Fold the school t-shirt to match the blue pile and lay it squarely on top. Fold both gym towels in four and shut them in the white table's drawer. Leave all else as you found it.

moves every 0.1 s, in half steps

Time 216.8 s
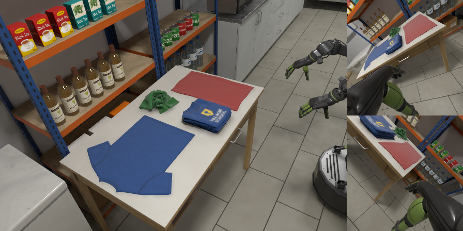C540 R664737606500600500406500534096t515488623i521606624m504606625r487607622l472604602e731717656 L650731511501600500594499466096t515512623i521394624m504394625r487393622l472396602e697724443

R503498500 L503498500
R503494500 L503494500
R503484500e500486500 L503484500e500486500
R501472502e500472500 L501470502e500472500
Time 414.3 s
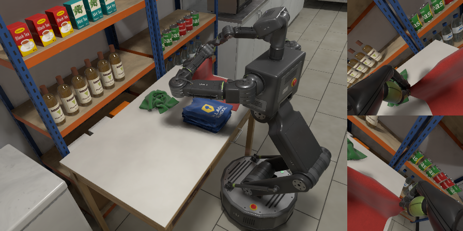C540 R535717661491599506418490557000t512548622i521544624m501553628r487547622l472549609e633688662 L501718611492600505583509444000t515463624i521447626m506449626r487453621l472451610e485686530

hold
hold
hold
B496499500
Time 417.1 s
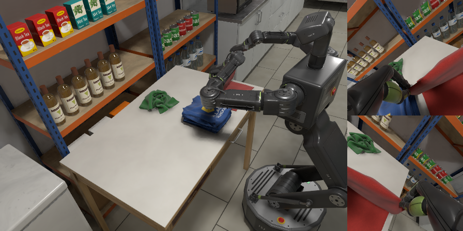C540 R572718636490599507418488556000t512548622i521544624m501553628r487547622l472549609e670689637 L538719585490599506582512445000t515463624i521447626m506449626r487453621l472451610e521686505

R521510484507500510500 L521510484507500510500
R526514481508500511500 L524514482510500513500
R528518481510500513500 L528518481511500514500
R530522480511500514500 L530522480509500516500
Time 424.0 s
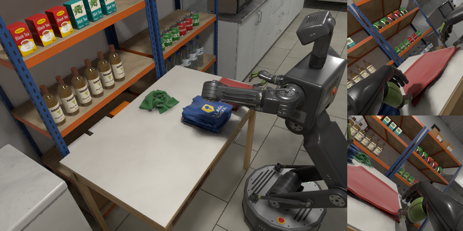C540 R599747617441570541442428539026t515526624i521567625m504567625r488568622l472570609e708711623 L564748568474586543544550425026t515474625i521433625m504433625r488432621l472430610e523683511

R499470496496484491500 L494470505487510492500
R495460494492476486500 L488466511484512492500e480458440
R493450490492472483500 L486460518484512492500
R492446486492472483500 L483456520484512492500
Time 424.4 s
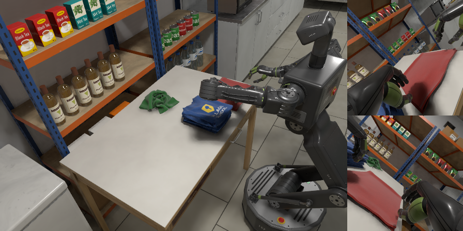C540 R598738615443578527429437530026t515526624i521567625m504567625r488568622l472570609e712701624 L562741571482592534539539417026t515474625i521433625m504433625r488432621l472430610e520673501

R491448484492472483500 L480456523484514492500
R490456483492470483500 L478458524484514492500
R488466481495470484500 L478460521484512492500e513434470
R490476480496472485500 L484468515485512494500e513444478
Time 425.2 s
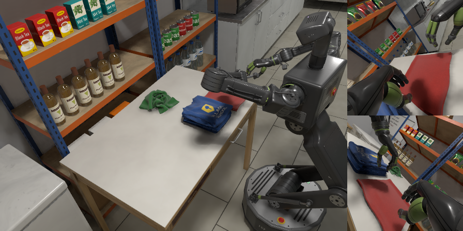C540 R594729608454589505411454503026t515526624i521567625m504567625r488568622l472570609e711690627 L556730577494598521525521405026t515474625i521433625m504433625r488432621l472430610e523653489

R496492481501482492500 L487486500497512500500e503488480
R497494480503482490500 L487486500497512500500e500494480
R496492478503482490500 L487486500496510501500e498496481
R495492476501482492500 L488486497496510501500e500492480
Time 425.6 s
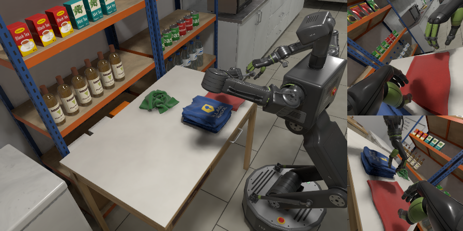C540 R594727603460591501409460490026t515526624i521567625m504567625r488568622l472570609e708687629 L553727577496598518517518403026t515474625i521433625m504433625r488432621l472430610e523651485

R496494475501482492500 L486486495497512500500e502492479
R498494474501482492500 L486486495497512500500e502492483
R495492474503482490500 L486488495497512500500e504490485
R494494472503482490500e471484512 L486488495497512500500e505490486
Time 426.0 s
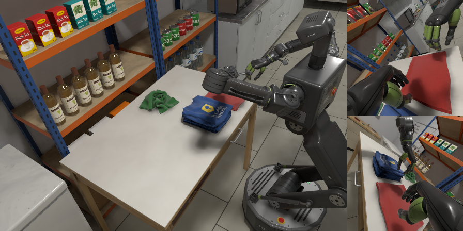C540 R593727598466594497409466477026t515526624i521567625m504567625r488568622l472570609e703685631 L550725577498599516508516402026t515474625i521433625m504433625r488432621l472430610e524649481

R496494471501482492500 L486490495497512500500e504490489
R496494471501482492500 L487490492497512500500e506490491
R496494471501482492500 L488490494497512500500e506488491
R494494469501482492500 L487492492496510501500e504492492
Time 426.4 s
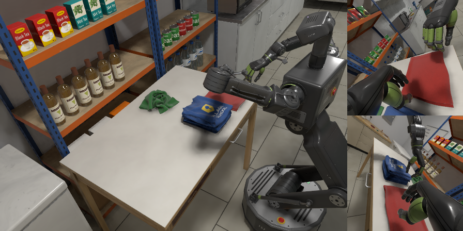C540 R592726592473596494411473465026t515526624i521567625m504567625r488568622l472570609e697683634 L547723576499599514499514401026t515474625i521433625m504433625r488432621l472430610e525647479

R493494468503482490500 L488492491496510501500e502496493
R495494466503482490500 L490494490497512500500e500502490
R495494466501482492500 L490494490497512500500e497508490
R493494468501482492500 L490494490497512500500e493516488
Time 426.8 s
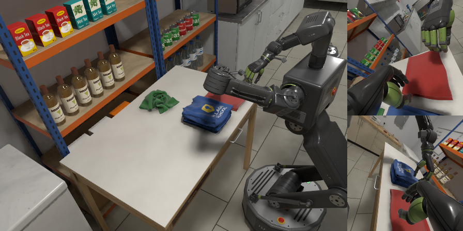C540 R591725585480598492415479452026t515526624i521567625m504567625r488568622l472570609e689681636 L544722574501599511491511401026t515474625i521433625m504433625r488432621l472430610e525647477

R492494466501482492500 L493496488497512500500e490524483
R492494466501482492500 L492498486500512500500e490530483
R494494465502482493500 L492498486500510500500e490530480
R489494453504480492500 L490500480500512500500
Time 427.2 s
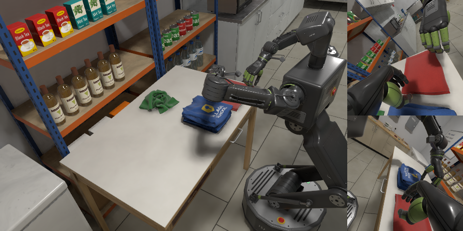C540 R589725578488599492421485441026t515526624i521567625m504567625r488568622l472570609e679679637 L542722571502599510483511402026t515474625i521433625m504433625r488432621l472430610e523653472

R483492435508474491500 L485498474500518500500
R476490418511470492500 L478498467500522500500
R473492405511468492500e378474481 L474500462500522500500
R474494409510472493500e383474471 L477500462500520500500
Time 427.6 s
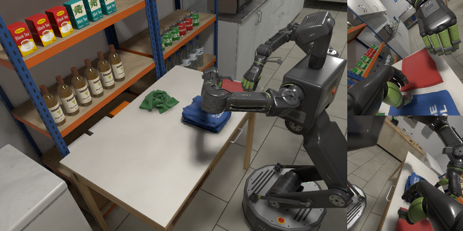C540 R584723560496600498436495424026t515526624i521567625m504567625r488568622l472570609e657675635 L537722564504599510468511406026t515474625i521433625m504433625r488432621l472430610e521661465

R479494426508478494500e408476471 L482498469498516501500
R484494439505482496500 L488498477498514501500
R487494442505484496500 L488496481500512500500
R485494444505484496500 L487496480500510500500
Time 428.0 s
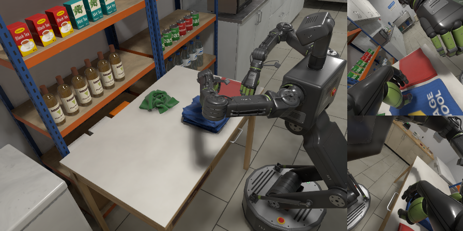C540 R580722547500600502446502416026t515526624i521567625m504567625r488568622l472570609e639671629 L534722559505599509459511410026t515474625i521433625m504433625r488432621l472430610e521666460

R483496440505484496500 L486498475498510501500
R481496439505484496500 L486498475498512501500
R483494438505484496500 L486498475500512500500
R488496454503488498500 L490498483500508500500
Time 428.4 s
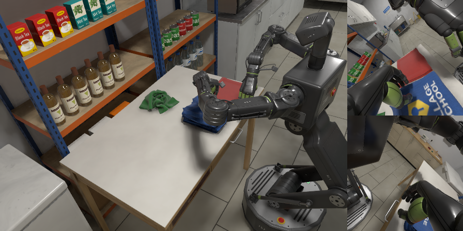C540 R576722534503600506457507410026t515526624i521567625m504567625r488568622l472570609e625669619 L530722554506599509451511413026t515474625i521433625m504433625r488432621l472430610e522669456

R496498478 L497498492500504500500
hold
hold
hold
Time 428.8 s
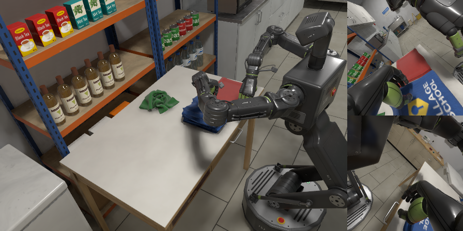C540 R576722533503600506458507410026t515526624i521567625m504567625r488568622l472570609e622669617 L530722554506599509450510414026t515474625i521433625m504433625r488432621l472430610e522669456

hold
hold
L503498500
hold
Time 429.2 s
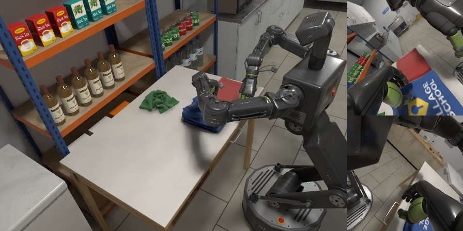C540 R576722533503600506458507410026t515526624i521567625m504567625r488568622l472570609e622669617 L530722554506599509451511414026t515474625i521433625m504433625r488432621l472430610e522669456

hold
hold
hold
B503500497
B513498489
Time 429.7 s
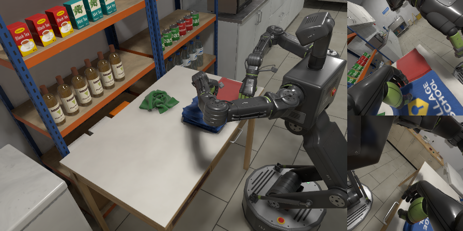C540 R576722533503600506458507410026t515526624i521567625m504567625r488568622l472570609e622669618 L530722554506599509450511414026t515474625i521433625m504433625r488432621l472430610e521669457

B527496478
B539495469
B546494463
L498502507 B547493462
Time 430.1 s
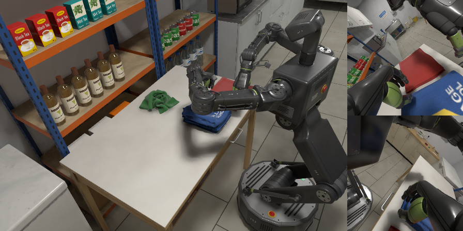C540 R568722551503600506450507414026t515526624i521567625m504567625r488568622l472570609e622669631 L525722575506599508443511418026t515474625i521433625m504433625r488432621l472430610e508669480

B543494465
B534496472
B521497482
hold
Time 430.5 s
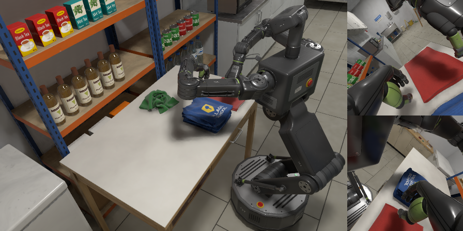C540 R563722570504600505443507418026t515526624i521567625m504567625r488568622l472570609e623669644 L521722598507599507436510423026t515474625i521433625m504433625r488432621l472430610e497669502

hold
hold
hold
hold
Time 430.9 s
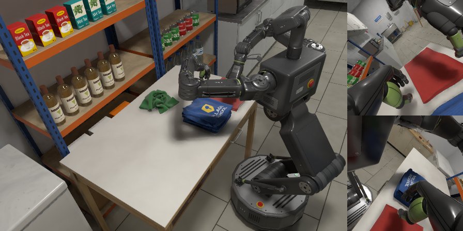C540 R564722568503600506443507418026t515526624i521567625m504567625r488568622l472570609e623669644 L522722596507599508436511424026t515474625i521433625m504433625r488432621l472430610e497669502

hold
hold
hold
R505506496t500498500i500503500m500503500r500502500l500502500 L505506496t500502500i500498500m500498500r500498500l500498500
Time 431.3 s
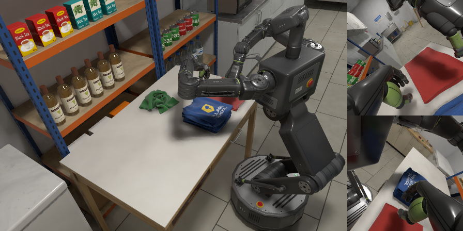C540 R563722569504600506443507418026t515526624i521567625m504567625r488568622l472570609e623669644 L522722597507599508436510424026t515474625i521433625m504433625r488432621l472430610e497669503

R502516499t500497500 L504516499500498500500m500497500r500497500
R503526500r500502500 L503526500t500502500i500498500l500498500
R503530500 L501530502500498500500m500499500
R503534500 L503536500503496500500
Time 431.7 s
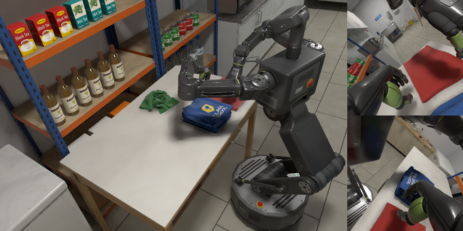C540 R563727569504600506443507418031t515524624i521570625m504570625r488570622l472572609e623672644 L522727597507599508437511423031t515476625i521431625m504430625r488429621l472428610e496671503

R503540498502500499500 L504540499503496500500
R505542496 L504544499502496499500
R503544498 L504544499502496499500
R503544498 L504546499e498512504
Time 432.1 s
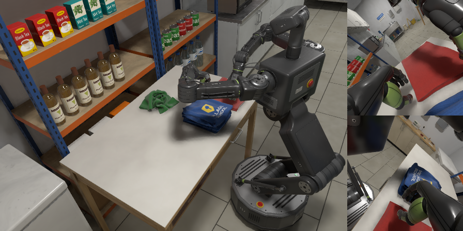C540 R563737569505600506443508418031t515524624i521570625m504570625r488570622l472572609e622677644 L522737597508599509440512421031t515476625i521430625m504430625r488429621l472428610e496675503

R503544498 L504544499503496500500e499510508
R504544499 L503542500
R503540498e492520496 L503542500502496499500
R502536499502498499500e491512494 L503538500500496500500
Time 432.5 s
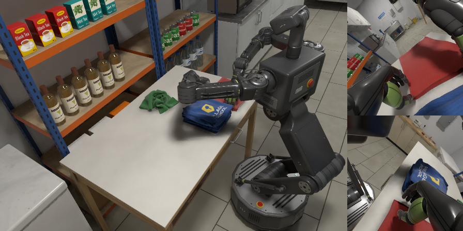C540 R563746568505600506443508418031t515524624i521570625m504570625r488570622l472572609e621682644 L522747598508599511442513420031t515476625i521430625m504430625r488429621l472428610e496678504

R502532499 L504532499500496500500
R503526500 L504526499
R504520499 L503518500503498500500
R504510499 L503510500
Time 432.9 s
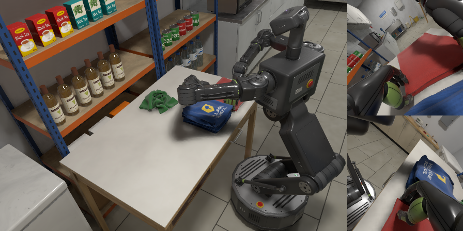C540 R563752568505600507444509418031t515524624i521570625m504570625r488570622l472572609e620685643 L523753598508599511444514418031t515476625i521430625m504430625r488429621l472428610e496680505

R502502499
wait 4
R503498500
L503496500
hold
hold
hold
R503500500 L504500499
